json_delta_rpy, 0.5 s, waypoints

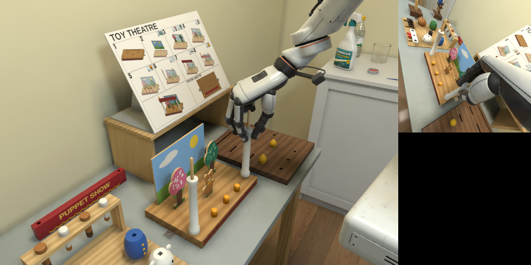R 525 6 160, 6 1 -100, 63 77 4, 9, tips 21 49 176, 34 78 178, 8 82 178, -15 61 79, -31 59 72. Base. Camera 73 630 610, 62 -60 -50, -70 -71 -2

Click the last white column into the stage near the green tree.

{"arm": {"position": {"x": 1.5, "y": -3.2, "z": -13.8}, "grip": 0.00, "thumb": {"thumb_x": 2.0, "thumb_y": 19.0, "thumb_z": -6.0}, "index": {"index_x": -3.0, "index_y": -13.0, "index_z": -5.0}, "middle": {"middle_x": 0.0, "middle_y": -8.0, "middle_z": -3.0}, "ring": {"ring_x": -0.3, "ring_y": -0.2, "ring_z": -0.1}, "little": {"little_x": 0.7, "little_y": -0.1, "little_z": 0.0}}}
